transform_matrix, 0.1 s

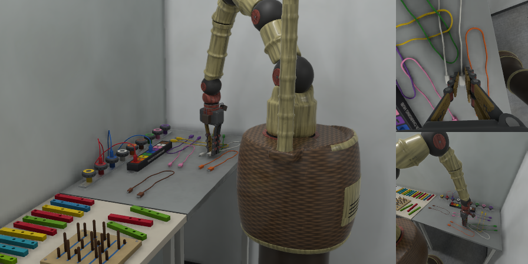R 492 -277 34, 0 -4 -100, -100 10 -1, 16. Base. Camera -596 1581 734, 51 -81 -28, -85 -53 0
matrix: -0.097 -0.995 0.001 0.492 -0.994 0.097 -0.043 -0.277 0.043 -0.006 -0.999 0.034; gripper: 0.016
base: 0.000 0.000 0.000

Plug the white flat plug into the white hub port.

matrix: -0.097 -0.995 -0.001 0.492 -0.994 0.097 -0.041 -0.289 0.041 -0.003 -0.999 0.079; gripper: 0.000
